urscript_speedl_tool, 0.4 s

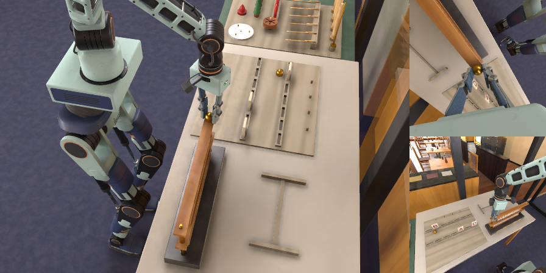R 15 937 851, 0 100 1, -84 -1 54, 26. Base. Camera 1145, 0 77 63, 100 0 0

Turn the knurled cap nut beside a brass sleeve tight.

speedl(in_tool([0.001, -0.005, 0.001, 0.01, -0.01, 2.09]), a=5)
rq_move(255)
set_base([0.000, 0.000, 0.000])
